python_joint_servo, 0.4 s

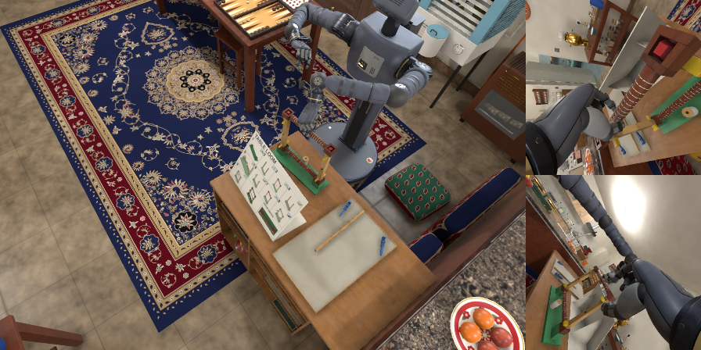R joints -38 67 43 138 -37 35 96, 377 -203 341, 58 57 -57, 0 70 71, 31, tips 15 15 124, 15 78 126, 6 44 75, -10 40 66, -21 39 59. L joints 112 12 -105 78 71 -91 50, 630 94 327, -5 51 -86, -100 3 8, 10, tips 19 -28 124, 19 -62 125, 6 -45 63, -10 -43 56, -22 -42 51. Torso joints 686. Base. Camera 1419 583 1499, -36 -35 -87, -74 67 4
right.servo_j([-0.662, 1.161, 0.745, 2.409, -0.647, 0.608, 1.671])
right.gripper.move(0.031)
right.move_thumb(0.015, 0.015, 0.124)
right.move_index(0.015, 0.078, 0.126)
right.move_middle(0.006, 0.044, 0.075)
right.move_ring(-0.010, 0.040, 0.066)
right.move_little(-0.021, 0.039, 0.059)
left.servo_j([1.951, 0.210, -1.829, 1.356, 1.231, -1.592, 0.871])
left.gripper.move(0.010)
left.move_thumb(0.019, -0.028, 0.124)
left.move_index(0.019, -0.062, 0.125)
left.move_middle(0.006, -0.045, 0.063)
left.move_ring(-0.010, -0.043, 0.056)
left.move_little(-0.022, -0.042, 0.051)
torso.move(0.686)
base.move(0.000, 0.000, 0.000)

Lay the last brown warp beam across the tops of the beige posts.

right.servo_j([-0.663, 1.159, 0.747, 2.409, -0.648, 0.610, 1.671])
left.servo_j([1.917, 0.213, -1.841, 1.375, 1.204, -1.578, 0.903])
left.gripper.move(0.000)
left.move_thumb(0.021, -0.056, 0.114)
left.move_index(0.020, -0.036, 0.115)
left.move_ring(-0.011, -0.042, 0.056)
left.move_little(-0.021, -0.041, 0.051)
